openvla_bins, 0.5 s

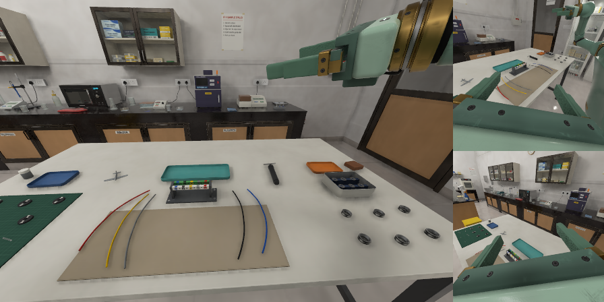R 113 -154 258, -70 -22 68, 66 -55 50, 110. L -404 129 129, 73 -18 66, 65 49 -58, 110. Base. Camera 390, 0 -89 -46

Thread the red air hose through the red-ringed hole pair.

128 128 128 128 128 128 255 128 128 128 128 128 128 255 136 136 122
